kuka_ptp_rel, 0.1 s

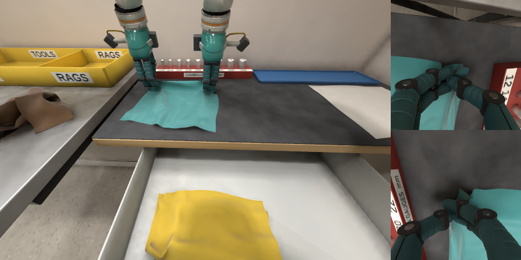R joints 88 25 -80 64 75 -72 -120, 588 -26 867, 25 0 -97, -97 0 -25, 0, tips 0 -4 140, 12 -10 141, -12 3 144. L joints 79 41 -72 74 -109 73 51, 598 152 871, 25 0 -97, 97 1 25, 0, tips 0 -3 142, 12 -12 145, -12 -12 144. Torso joints 485. Base. Head 2 44. Camera 190 3 1046, 72 3 -69, 4 -100 0

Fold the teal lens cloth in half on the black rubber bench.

R: PTP_REL {A1 0.00, A2 -0.08, A3 0.01, A4 -0.18, A5 0.01, A6 0.03, A7 -0.10}
